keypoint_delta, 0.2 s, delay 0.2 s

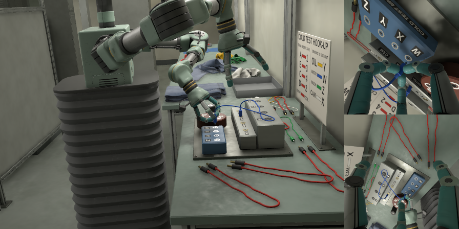R 210 243 1185, 26 97 -2, -96 26 10, 142, tips 0 -82 147, 71 41 147, -71 41 147. L 139 465 1401, 55 78 -29, -69 62 37, 11, tips 0 12 132, 12 -6 130, -12 -7 130. Base. Camera 561, -2 29 96, 100 8 0

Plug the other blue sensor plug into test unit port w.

R500500500t500500500i500500500m500500500 L505508495498500500485515508t500499500i486503490m513501492 B500500500
